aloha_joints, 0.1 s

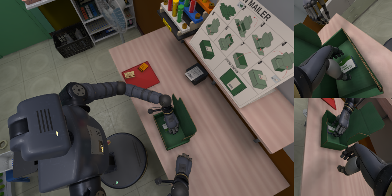R joints 17 50 -22 119 65 -66 -28, 470 -210 968, 18 -2 -98, 47 88 7, 29, tips 14 25 125, 21 69 125, 4 69 126, -13 70 122, -27 73 109. L joints 36 21 -46 90 66 -75 -45, 491 25 887, 0 0 -100, -5 100 0, 78, tips 15 0 125, 21 -93 126, 4 -93 125, -13 -94 122, -27 -93 108. Torso joints 778. Base. Camera 353 -186 1926, 6 40 -91, 95 -31 -7
[0.634, 0.366, -0.798, 1.565, 1.146, -1.305, -0.790, 0.82, 0.015, 0.000, 0.125, 0.021, -0.093, 0.126, 0.004, -0.093, 0.125, -0.013, -0.094, 0.122, -0.027, -0.093, 0.108, 0.295, 0.881, -0.385, 2.076, 1.139, -1.148, -0.492, 0.30, 0.014, 0.025, 0.125, 0.021, 0.069, 0.125, 0.004, 0.069, 0.126, -0.013, 0.070, 0.122, -0.027, 0.073, 0.109, 0.778, 0.000, 0.000, 0.000]

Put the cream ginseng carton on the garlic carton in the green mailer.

[0.686, 0.379, -0.777, 1.638, 1.172, -1.382, -0.711, 0.81, 0.015, 0.000, 0.125, 0.021, -0.093, 0.126, 0.004, -0.093, 0.125, -0.013, -0.094, 0.122, -0.028, -0.095, 0.108, 0.294, 0.881, -0.385, 2.076, 1.139, -1.147, -0.493, 0.31, 0.015, 0.025, 0.125, 0.021, 0.070, 0.125, 0.004, 0.069, 0.126, -0.013, 0.070, 0.122, -0.027, 0.072, 0.109, 0.778, 0.000, 0.000, 0.000]
